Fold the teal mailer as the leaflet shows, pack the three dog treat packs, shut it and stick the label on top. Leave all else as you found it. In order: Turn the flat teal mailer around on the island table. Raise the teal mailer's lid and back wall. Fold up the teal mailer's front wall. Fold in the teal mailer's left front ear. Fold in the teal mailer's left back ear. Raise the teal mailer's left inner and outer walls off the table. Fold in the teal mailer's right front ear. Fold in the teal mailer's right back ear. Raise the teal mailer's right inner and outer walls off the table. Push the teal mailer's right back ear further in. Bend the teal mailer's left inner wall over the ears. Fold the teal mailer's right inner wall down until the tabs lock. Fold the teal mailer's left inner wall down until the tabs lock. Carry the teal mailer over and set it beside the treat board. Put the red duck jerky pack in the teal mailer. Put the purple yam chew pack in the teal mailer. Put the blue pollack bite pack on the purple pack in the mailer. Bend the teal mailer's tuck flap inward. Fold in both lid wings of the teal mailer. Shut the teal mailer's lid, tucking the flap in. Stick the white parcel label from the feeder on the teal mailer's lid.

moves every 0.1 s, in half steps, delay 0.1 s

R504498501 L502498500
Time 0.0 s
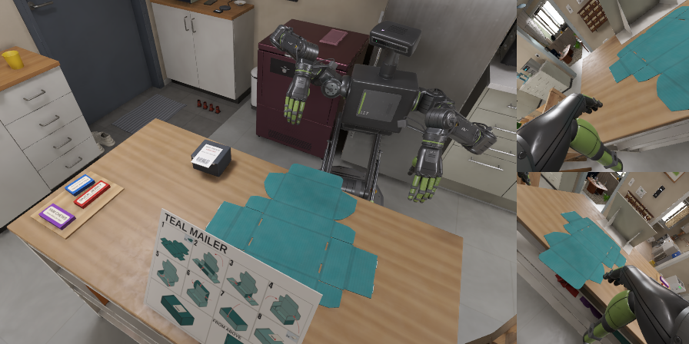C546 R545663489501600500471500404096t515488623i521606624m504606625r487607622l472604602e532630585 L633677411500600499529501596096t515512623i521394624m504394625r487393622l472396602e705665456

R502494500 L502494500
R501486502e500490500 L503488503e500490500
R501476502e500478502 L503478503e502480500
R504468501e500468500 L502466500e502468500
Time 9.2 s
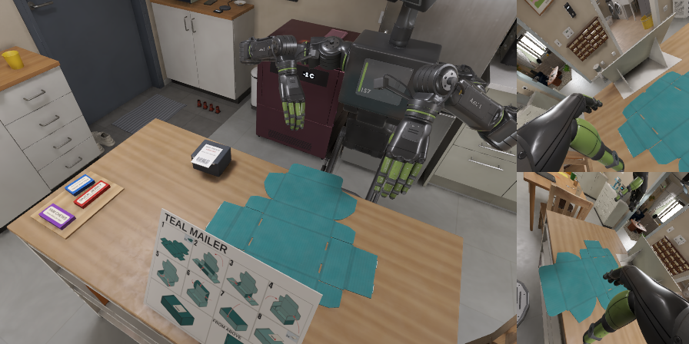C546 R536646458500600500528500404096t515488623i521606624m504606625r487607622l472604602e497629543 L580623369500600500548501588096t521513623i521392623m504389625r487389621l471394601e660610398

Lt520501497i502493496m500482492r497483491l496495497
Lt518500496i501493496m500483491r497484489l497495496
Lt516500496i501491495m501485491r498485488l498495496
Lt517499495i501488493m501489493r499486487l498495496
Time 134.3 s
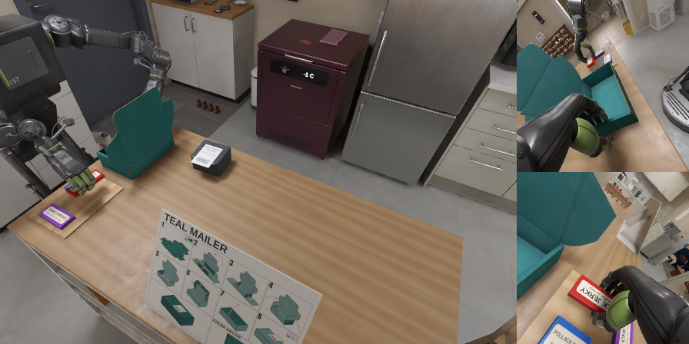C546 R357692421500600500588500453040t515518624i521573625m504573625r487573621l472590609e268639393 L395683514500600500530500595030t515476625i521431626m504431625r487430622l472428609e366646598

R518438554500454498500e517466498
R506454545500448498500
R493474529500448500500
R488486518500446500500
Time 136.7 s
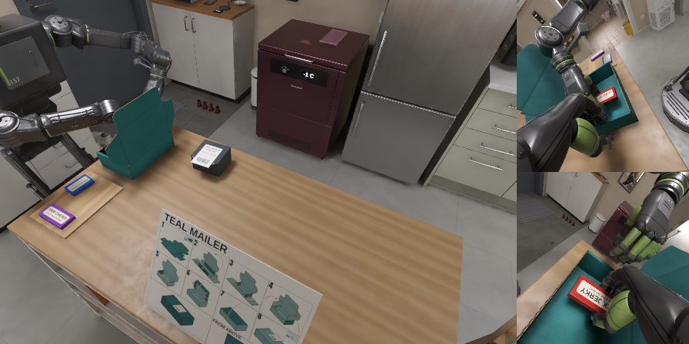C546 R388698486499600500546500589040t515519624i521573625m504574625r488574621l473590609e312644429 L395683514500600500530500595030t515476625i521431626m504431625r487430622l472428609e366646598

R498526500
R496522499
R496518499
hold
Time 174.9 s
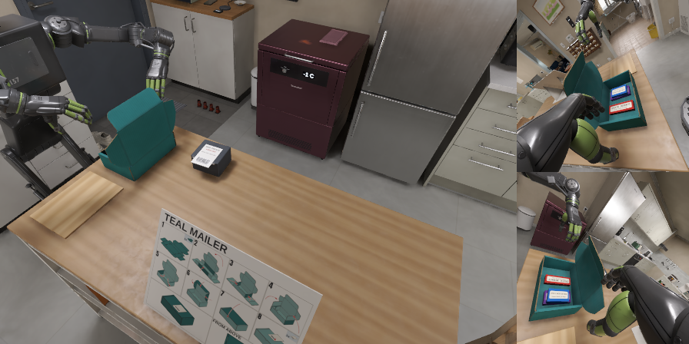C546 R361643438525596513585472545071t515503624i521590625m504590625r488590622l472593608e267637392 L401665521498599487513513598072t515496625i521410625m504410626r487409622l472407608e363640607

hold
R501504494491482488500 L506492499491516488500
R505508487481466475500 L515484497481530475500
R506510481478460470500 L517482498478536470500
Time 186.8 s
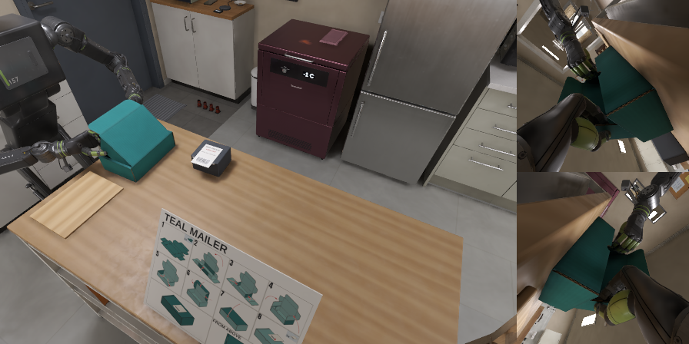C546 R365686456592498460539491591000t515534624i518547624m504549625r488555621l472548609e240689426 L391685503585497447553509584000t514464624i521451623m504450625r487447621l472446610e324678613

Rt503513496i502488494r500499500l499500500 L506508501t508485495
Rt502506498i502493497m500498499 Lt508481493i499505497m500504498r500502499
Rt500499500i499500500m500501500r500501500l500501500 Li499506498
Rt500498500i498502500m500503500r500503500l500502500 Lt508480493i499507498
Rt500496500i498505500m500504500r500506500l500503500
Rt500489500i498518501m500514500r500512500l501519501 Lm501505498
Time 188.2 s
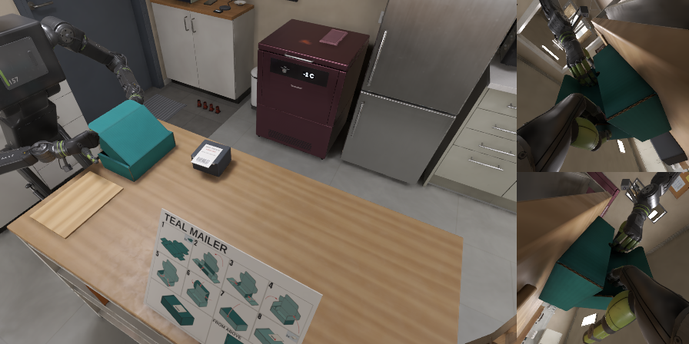C546 R365686456592498460540491591096t515488623i520606624m504605625r488605622l473601604e241689426 L391685504585498447553509584000t515464624i522451623m504450625r487448620l473448609e324678613

Rm500501500 Ll500503499
hold
hold
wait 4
R494498501
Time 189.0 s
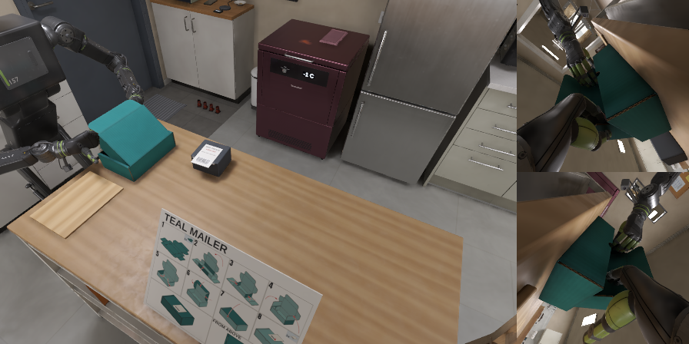C546 R365686456592498460540491591096t515488623i521606624m504606625r488607621l472604602e241689426 L391685504585498447553509584000t515464624i522451623m504450625r487448620l472448609e324678613

R484496500502502500500
R477496503
R476496507
R464494514
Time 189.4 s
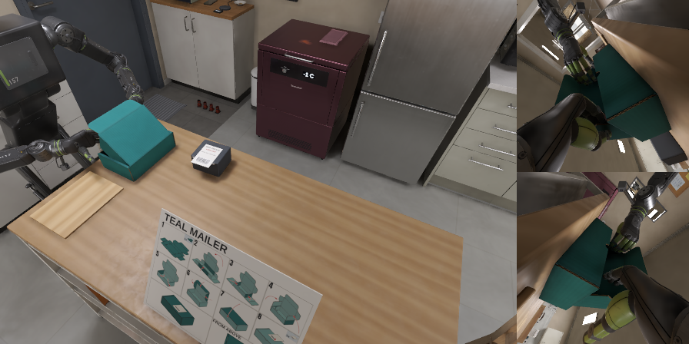C546 R362686457591499459540490591096t515488623i521606624m504606625r488607621l472604602e238689426 L391685504585498447553509584000t515464624i522451623m504450625r487448620l472448609e324678613

R445492524
R439492498507506506500
R448492451516514512500
R463488422525518518500
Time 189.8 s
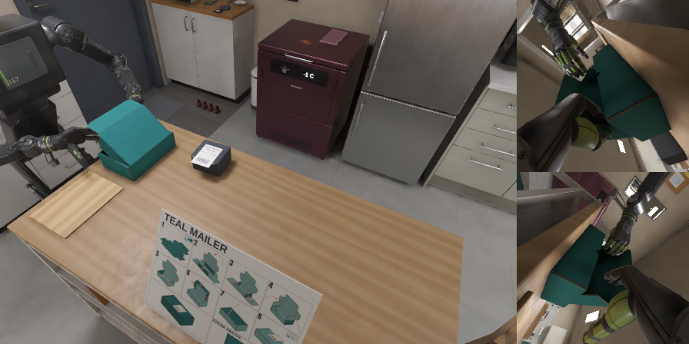C546 R351685457590503456544488589096t515488623i521606624m504606625r488607621l472604602e229687427 L391685504585498447553509584000t515464624i522451624m504450625r487448620l472448609e324678613

R480478419530522521500
R500466430534524522500 Lt508480492i498508496m500504498
R518458451535526525500
R529454462535528527500
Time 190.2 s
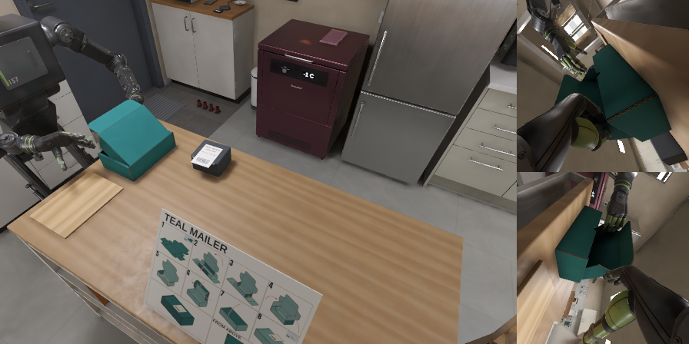C546 R347681442581525447558478578096t515488623i521606624m504606625r488607621l472604602e226676414 L391685503585498447553509584000t515464624i521451624m504450625r487448620l472448609e324678613

R532452466537528527500
R532450468537526527500
R532448470537526527500
R529452482537526527500
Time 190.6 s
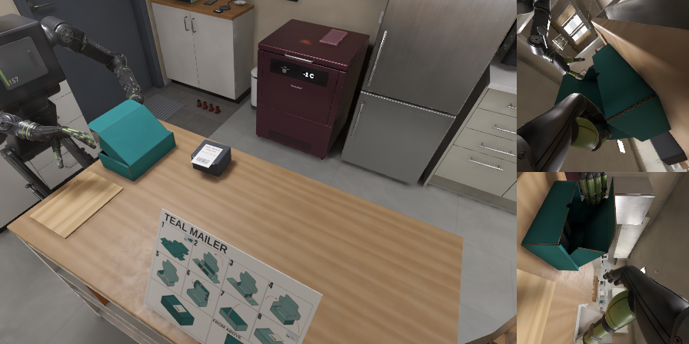C546 R354671432559558444579473555096t515488623i521606624m504606625r488607621l472604602e244672406 L391685503585498447553509584000t515464624i520451623m504450625r487448620l472448609e324678613

R527454500537526527500
R522454520537526525500
R518454537537526525500
R514454546537528527500 Lt507481493i500509496l500503499
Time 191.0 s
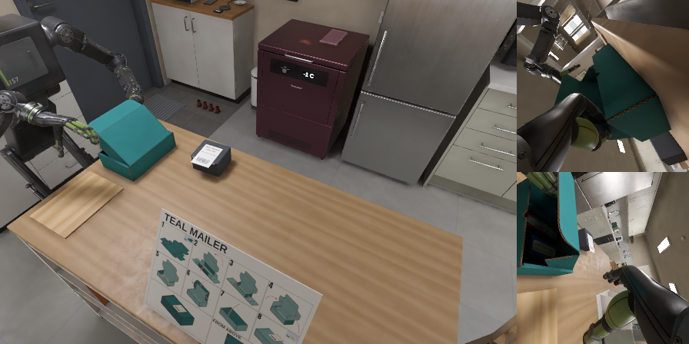C546 R358662434535582455592478531096t515488623i521606624m504606625r488607621l472604602e267669407 L391685503585498447553509584000t515464624i520451624m504450625r487448620l472448609e324678613

R513456550534528529500
R514464555535526527500e596456537
R514472557533524524500e576446526
R515488567530522521500e561448520
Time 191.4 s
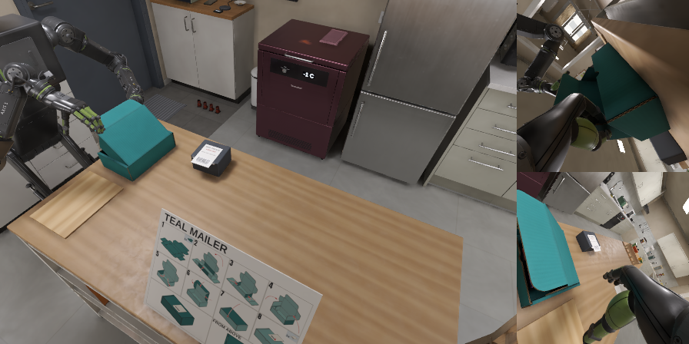C546 R361654447509596475599492507096t515488623i521606624m504606625r488607621l472604602e292662415 L391685504585498447553509584000t515464624i520451624m504450625r487448620l472448609e324678613

R518508582525518518500e549456520
R520524591521516515500e542462522
R522530591520514513500e537466525
R518534582518512510500e528470519
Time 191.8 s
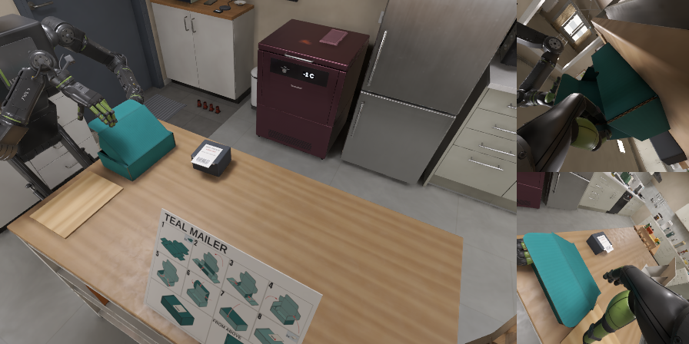C546 R365657465493599492600506493096t515488623i521606624m504606625r488607621l472604602e303652420 L391685504585498447553509584000t515464624i521451624m504450625r487448620l472449609e324678613

R514536565515510508500e520476513
R507536541509506504500e508486502
R503538521e499490494
R500528508502500500500e496494491
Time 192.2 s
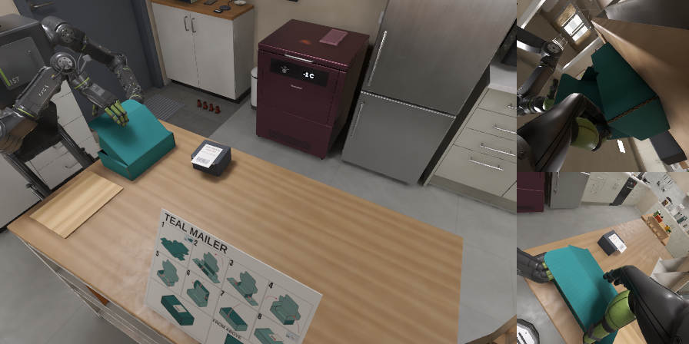C546 R368664478488599501599512488096t515488623i521606624m504606625r488607621l472604602e308646423 L392685504585498447553509584000t515464624i521451624m504450625r487448620l472449609e324678613

R498512501
hold
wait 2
Rt500502501
hold
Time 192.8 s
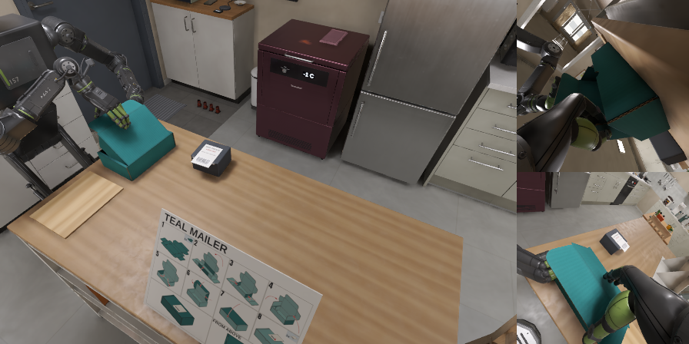C546 R368668479487599501598513488096t515487623i521606624m504606625r488607621l472604602e308646422 L391685504585498447553509584000t515464624i521451624m504450625r487448620l472449609e324678613

R499498498
hold
R499498498t499503501
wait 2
Rt499503501
Lt503490497i500505498m500502499l500501500
Rt499503501 Lt500499500i500500501m500501500l500501500
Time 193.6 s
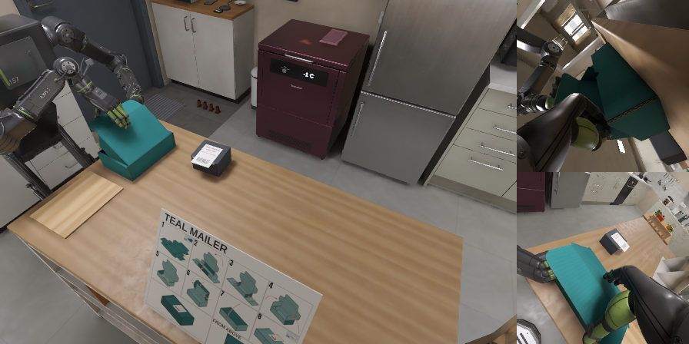C546 R368668479487599501598513488096t515487623i521606624m504606625r488607621l472604602e308646422 L392685504585498447553509584000t515464624i521451624m504450625r487448620l472449609e324678613

Lt500502500i500498500m500498500r500498500l499498500
Lt501504500i500495500m500495500r500495500l500497500
Rt500503501 Lt501509499i500488500m500489498r500491500l500486500
Lt501520499i500478501m500480500r500480501l500476500
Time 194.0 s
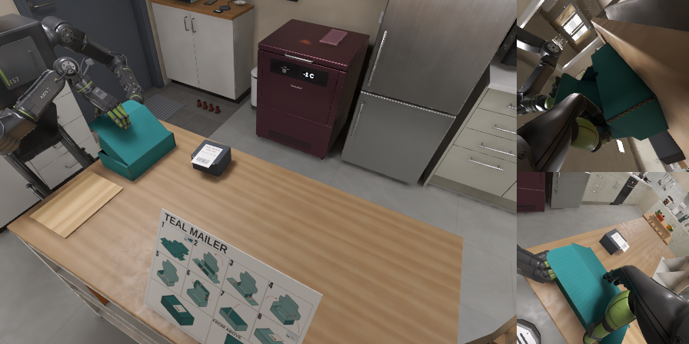C546 R368668479487599501599513488096t515488623i521606624m504606625r488607621l472604602e308646422 L392686504585499447553509584004t514468625i521449624m503448625r487446620l471447609e324678613

Li500480501l500480500
Lt500508500i500486501m500486501r500488501l500487500
Lt500499500r500494501l501496500
hold
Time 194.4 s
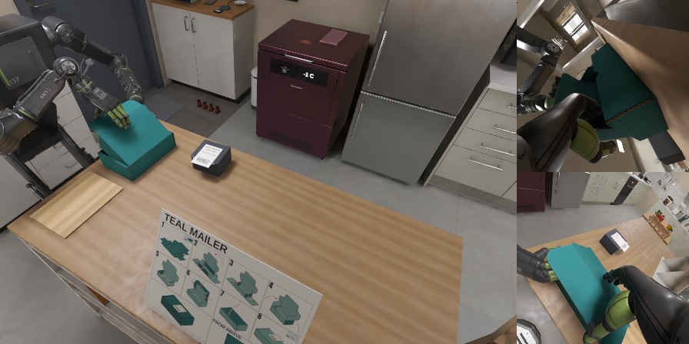C546 R368668479487599501599513488096t515488623i521606624m504606625r488607621l472604602e308646422 L392686504585499447553510584043t515486624i521427625m503429625r487427621l471424609e324678613

Lr500498500
Lm501499500
hold
Rt501502500
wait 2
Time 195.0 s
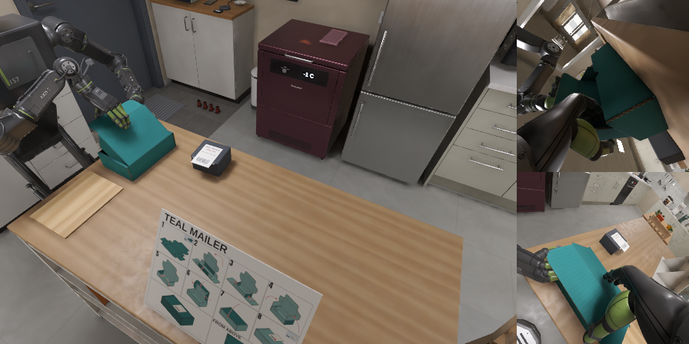C546 R368668479487599501599513488096t515490623i521606624m504606625r488607621l472604602e308646422 L392686504585499447553510584043t515482624i521425625m504424625r487424621l472422609e324678613

Rt500498500 L493496503
L484494507
L477494511
Rt500499500i500499500 L476494513
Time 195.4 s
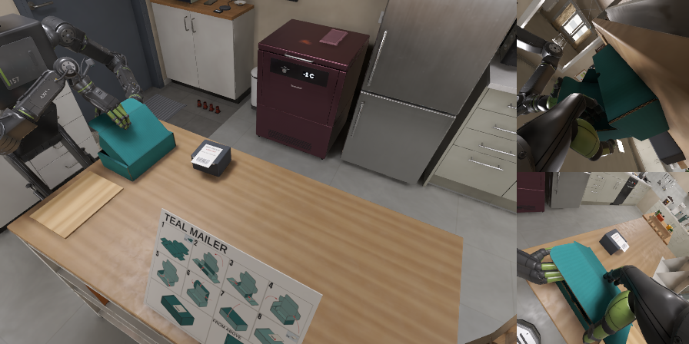C546 R368668479488599501599513488096t515488623i521606624m504606625r488607621l472604602e308646422 L390685505585499447553510584043t515482624i521425625m504424625r487424621l472422609e323677614

L465494519
L448492531
L454490539507490506500
L484492542517474514500
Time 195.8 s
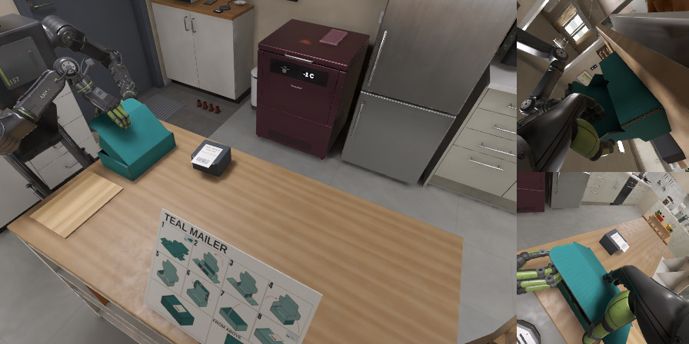C546 R368668479488599502599512488096t515487623i521604625m504606625r488607621l472604602e308646422 L383685509585499447553510584043t515482624i521425625m504424625r487424621l472422609e315675619

Ri500502499 L509496543524462520500
Rt499501500i500503499 L516498545528458523500
Ri500504499 L517498541528458523500
Rt499501500 L520498537528458521500
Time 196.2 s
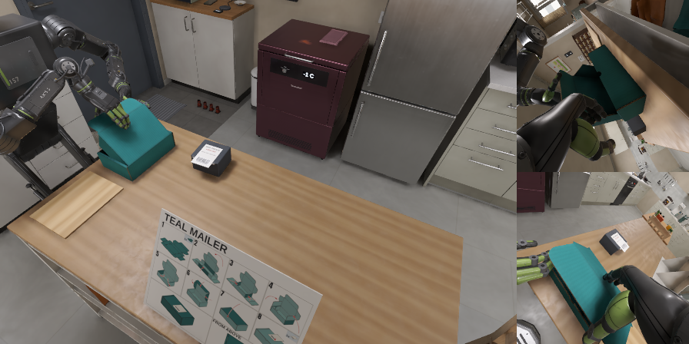C546 R368668479488599501599512488096t515487623i521604625m504606625r488607621l472604602e308646422 L384685521595521475526499597043t515482624i521425625m504424625r487424621l472422609e313669625

Ri500503499 L529496527523464526500
Ri500499500 L540494513514472536500
L552494496508478545500
L566490482503484550500
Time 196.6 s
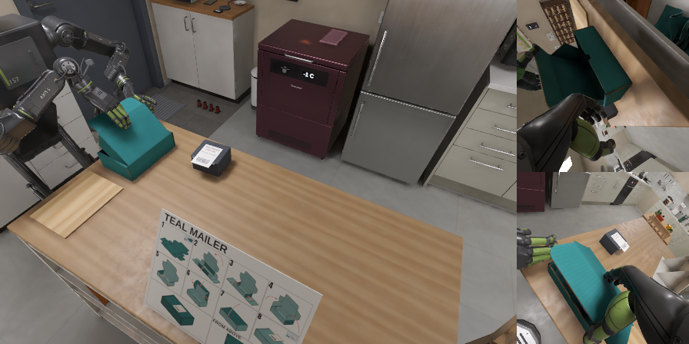C546 R368668479487599501599513488096t515488623i521607624m504606625r488607621l472604602e308646422 L390685527592540500505489599043t515482624i521425625m504424625r487424621l472422609e326667622

Rt501500500 L572488472496486552500e591498435
L573484468494486552500
L574484464494488552500
L576484466494488552500
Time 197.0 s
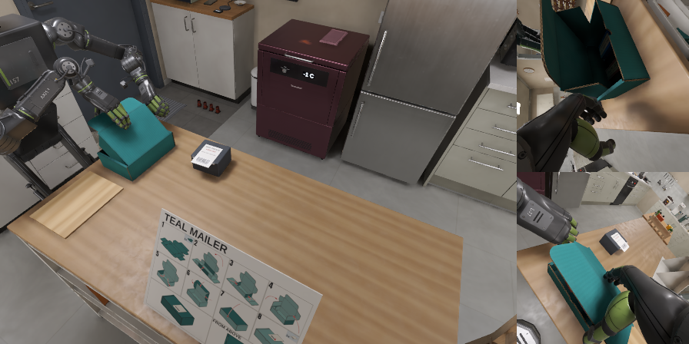C546 R368668479487599501599513488096t515487623i521606624m504606625r488607621l472604602e308646422 L405685522569572510497489599043t515482624i521425625m504424625r487424621l472422609e347666608

L558486472495490540500
Ri500498500 L524490485495496519500
hold
Rt499501500
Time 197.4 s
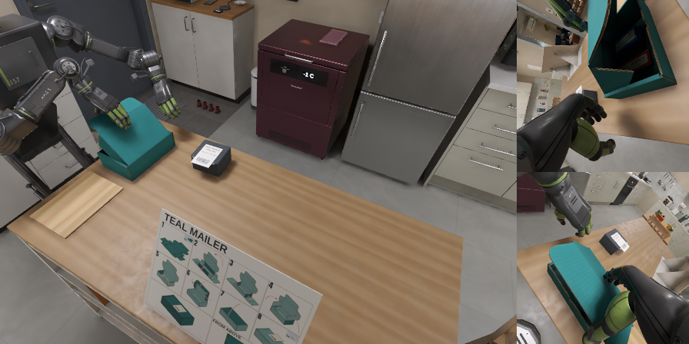C546 R368668479487599502599513488096t516487623i521606624m504606625r488607621l472604602e308646422 L417683516544589510494492599043t515482624i521425625m504424625r487424621l472422609e358664594

Ri500496501
Ri500494502
Ri500492503
Ri500492503 L499498498
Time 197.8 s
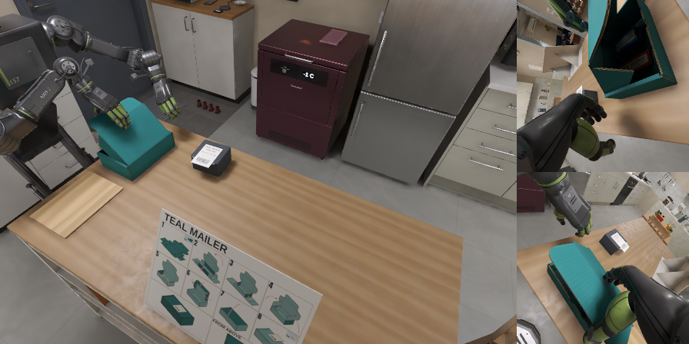C546 R368668479488599501599512488096t515488623i521604624m504606625r488607621l472604602e308646422 L416683517545589510494492599043t515482624i521425625m504424625r487424621l472422609e358664594

Ri500491502
Ri500491502
hold
Ri500492502
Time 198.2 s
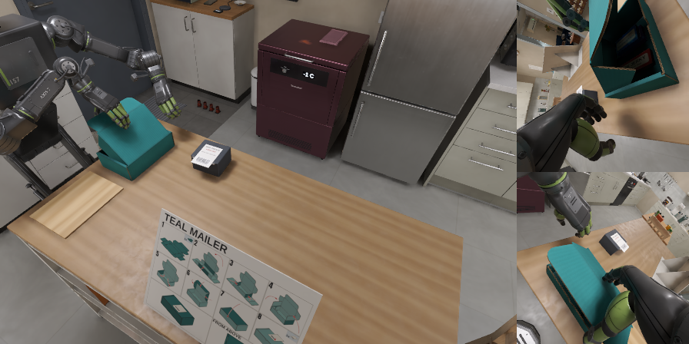C546 R368668479488599501599512488096t515487622i521600626m504606625r488607621l472604602e308646422 L416683517545589510494492599043t515482624i521425625m504424625r487424621l472422609e358664594

Ri500491502
Rt500501500
hold
Rt500502500
Rt500503500
Rt500504501
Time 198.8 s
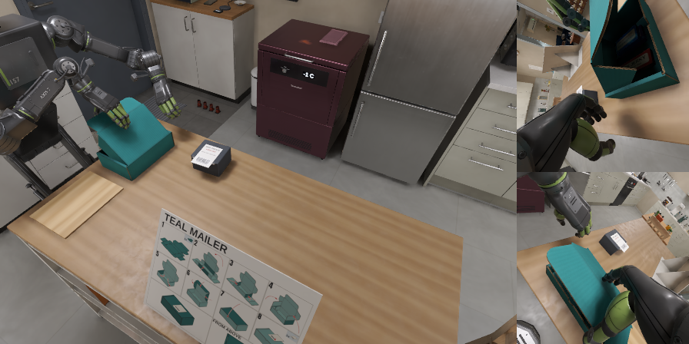C546 R368668479488599501599512488096t515488622i521599626m504606625r488607621l472604602e308646422 L416683517545589510494492599043t515482624i521425625m504424625r487424621l472422609e358664594

Rt500504501
Ri499493501
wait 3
Ri500493502
hold
Rt499503501
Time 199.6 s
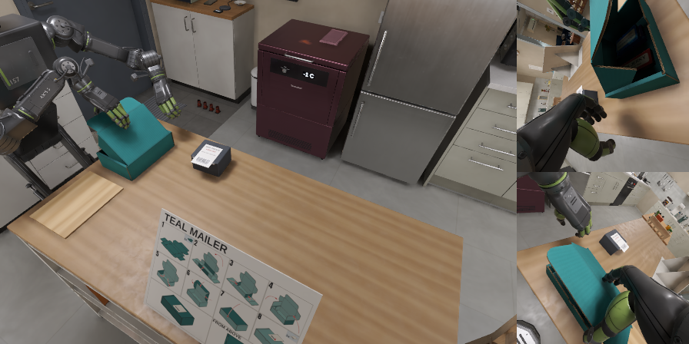C546 R368668479488599501599512488096t516489622i520598626m504606625r488607621l472604602e308646422 L416683517545589510494492599043t515482624i521425625m504424625r487424621l472422609e358664594

Ri500493501
Ri500494501
Ri500495501
Ri501496501
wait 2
Ri500496501
hold
Ri500497500
hold
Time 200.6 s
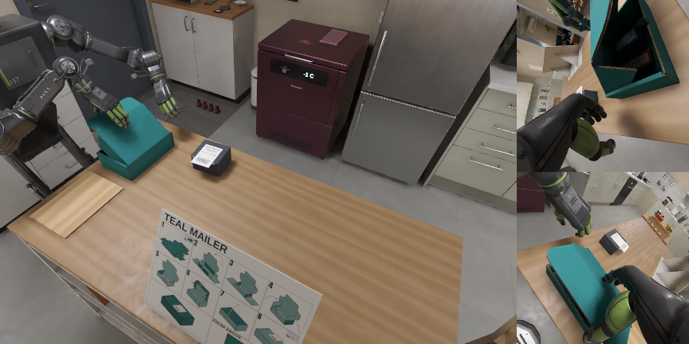C546 R368668479488599501599512488096t516489623i521599626m504606625r488607621l472604602e308646422 L416683517545589510494492599043t515482624i521425625m504424625r487424621l472422609e358664594

Rt499503500i500497500
Rt498503500
Ri500495501
Rt499503501i500493502
Rt499503501i500493502
hold
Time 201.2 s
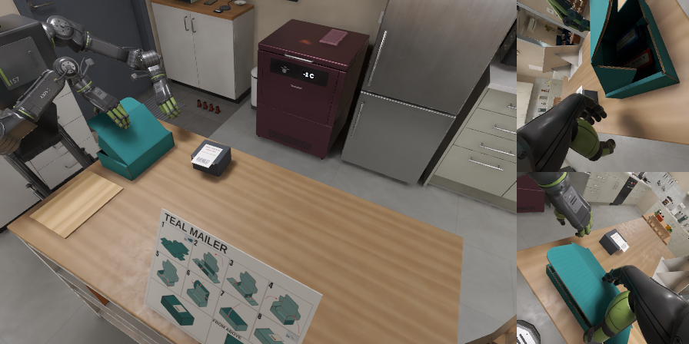C546 R368668479488599501599512488096t515490622i521599626m504606625r488607621l472604602e308646422 L416683517545589510494492599043t515482624i521425625m504424625r487424621l472422609e358664594

hold
hold
Ri501495501
hold
hold
hold
Rt499503501
hold
hold
hold
Ri500495501
hold
hold
hold
Ri500494501
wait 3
Ri500493501
hold
Rt498504500i500492502
Ri500491502
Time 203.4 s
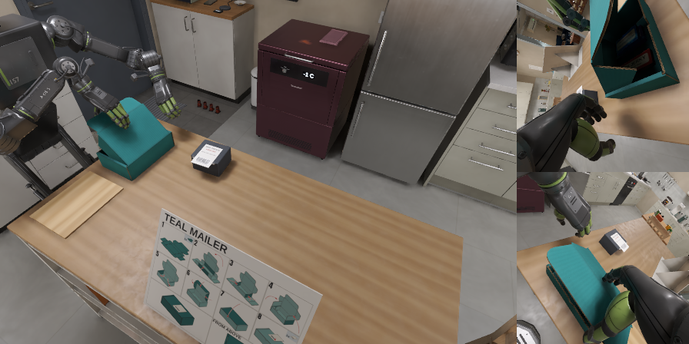C546 R368668479488599501599512488096t515488623i521599626m504606625r488607621l472604602e308646422 L416683517545589510494492599043t515482624i521425625m504424625r487424621l472422609e358664594

Ri500492502
Rt499503501i500493501
hold
Rt499503501i501494501
hold
Ri501493502
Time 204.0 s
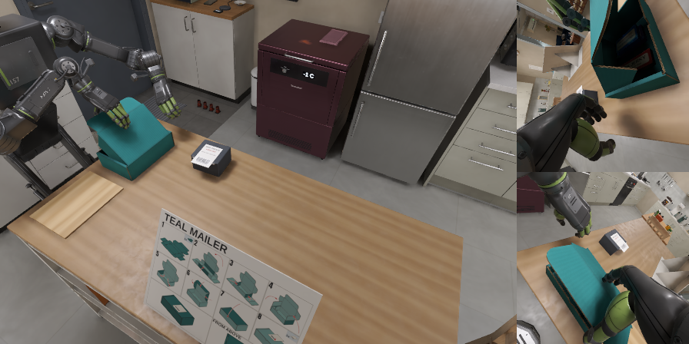C546 R368668479488599501599512488096t515488622i521598626m504606625r488607621l472604602e308646422 L416683517545589510494492599043t515482624i521425625m504424625r487424621l472422609e358664594

hold
Ri500493501
Ri500494501
Ri500495501
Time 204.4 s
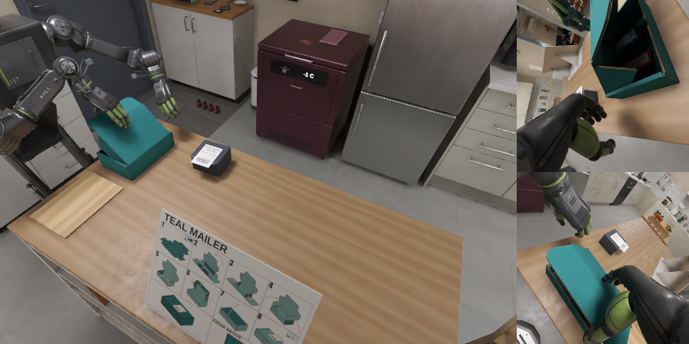C546 R368668479488599501599512488096t515489623i521598626m504606625r488607621l472604602e308646422 L416683517545589510494492599043t515482624i521425625m504424625r487424621l472422609e358664594

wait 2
Ri501495501
L499498494500500502500t500495500i500505500m500505500r500505500l500504500
Ri501496500e500494498 L508498467500506518500t500488500i500512500m500512500r500512500l500511500
R498502501501500504500e503488497 L517500434497512538500i500512500m500512500r500512500l500511500
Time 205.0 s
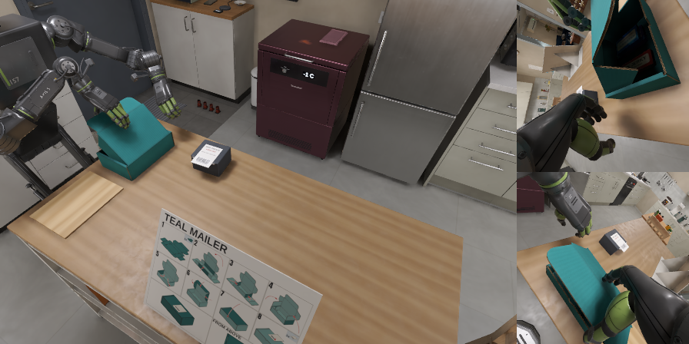C546 R368668479488599501599512488096t515489623i521598626m504606625r488607621l472604602e308646422 L417683516543590510494492600038t515480624i521428625m504427625r487427621l472425609e358664594

R497502503503500505500e503486497 L522498415495514548500t500498500i500502500m500501500r500506500l500506500
R495502503503498505500i500493502e503486497 L520500414497514549500t501485496i500508498m500504498r500503500l500504500
R495502503i500492502e501488496 L517498426496514542500t500497500i500502500m500502500
R495502505501500504500e502490499 L512500439496512536500
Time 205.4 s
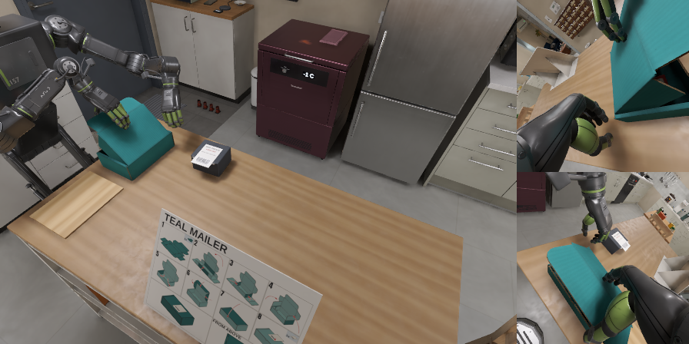C546 R368668479486599503598515488096t515489623i520599626m504606625r488607621l472604602e308643421 L420684497510599504508495600016t516467623i521438625m504435625r487436622l472434609e368659571

R495502505503500505500i501493501e501488496 L509502445497508532500t500498500i500502500m500501500
Re500496498 L495512435498506524500t502481494i500511497m500505498
Ri502492502 L477518421499504514500t500501501i500499500m500501500
L460526417501502506500
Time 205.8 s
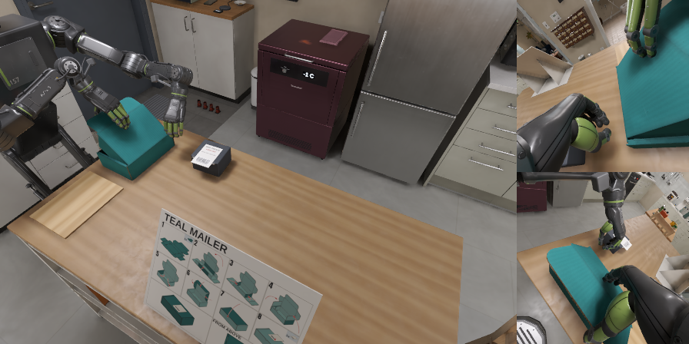C546 R368668480484599504598516488096t515489623i520599626m504606625r488607621l472604602e308641420 L420686485489599502515499599007t516462622i521442624m504438624r487437622l472435609e372649550

L451528419
R498500501 L451528435
L456526453
Ri501493501 L459524474
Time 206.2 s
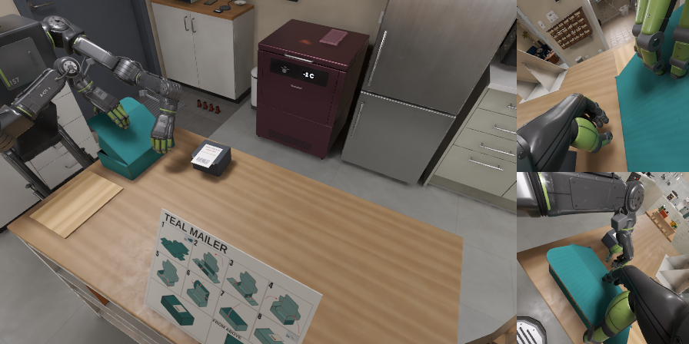C546 R368668480484599504598516488096t515489623i521599626m504606625r488607621l472604602e308641420 L410693467486599503516499599015t515468625i521438625m504438625r487437622l472435609e368651539

L463518491
L478508499
hold
Ri501492502 L498498501
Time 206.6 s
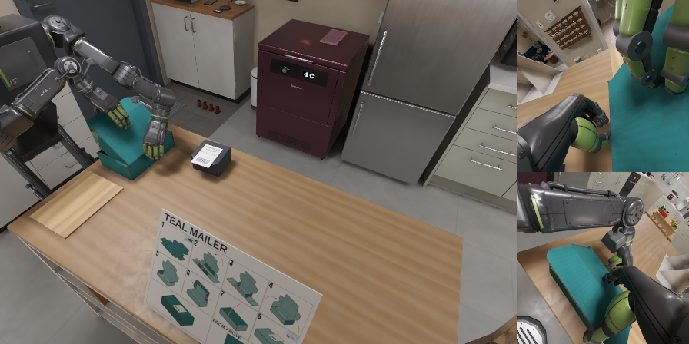C546 R368668480484599504598516488096t515489623i521599626m504606625r488607621l472604602e308641420 L404696464486599503516499599015t515468625i521438625m504438625r487437622l472435609e366657540

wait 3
Ri501493501 L497498503
hold
L497498503
hold
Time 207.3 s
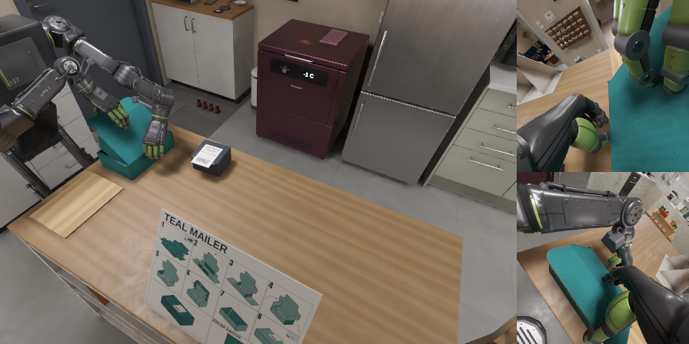C546 R368668480484599504598516488096t515489623i521599626m504606625r488607621l472604602e308641420 L404696465486599503516499599015t515468625i521438625m504438625r487437622l472435609e366658540

hold
Ri501492502
hold
hold
Ri501493501
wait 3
Ri501492502
hold
hold
Ri501493501
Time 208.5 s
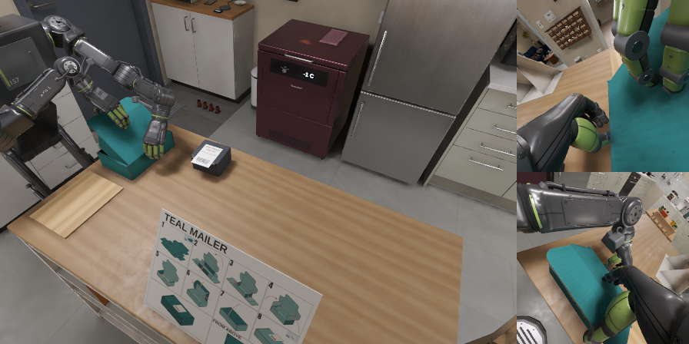C546 R368668480484599504598516488096t515489623i521599626m504606625r488607621l472604602e308641420 L404696465486599503516499599015t515468625i521438625m504438625r487437622l472435609e366658540

hold
hold
hold
Ri501492502
hold
hold
Ri501493501
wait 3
Ri501492502
hold
hold
Ri501493501
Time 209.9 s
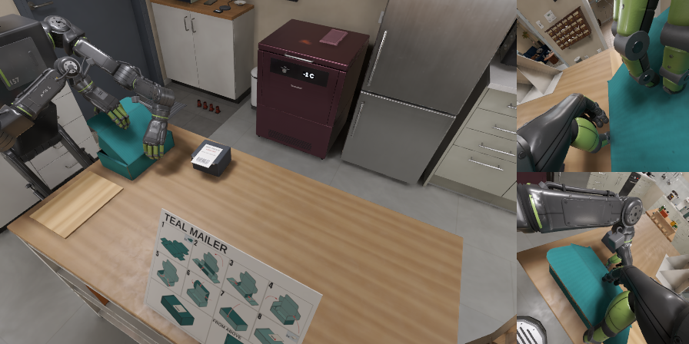C546 R368668480484599504598516488096t515489623i521599626m504606625r488607621l472604602e308641420 L404696465486599503516499599015t515468625i521438625m504438625r487437622l472435609e366658540

hold
hold
hold
Ri501492502
hold
hold
Ri501493501
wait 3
R495512503496506489500i501492502 L495496503
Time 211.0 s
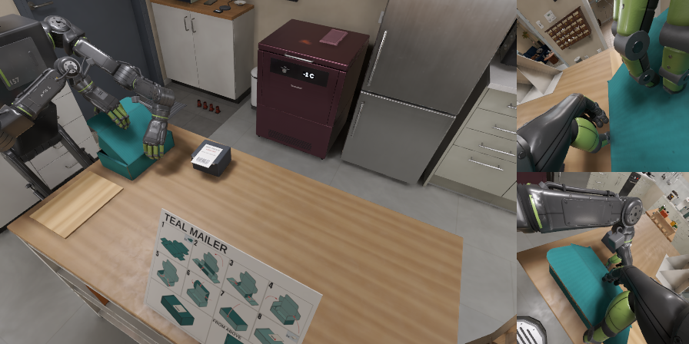C546 R368668480484599504598516488096t515489623i521599626m504606625r488607621l472604602e308641420 L404696465486599503516499599015t515468625i521438625m504438625r487437622l472435609e366658540

R493522504493512478500 L493498504
R494530507492510472500 L493498504
R500536508493506470500i500495501 Lt501501500
R506540508494502472500i499496501 Lt503502500
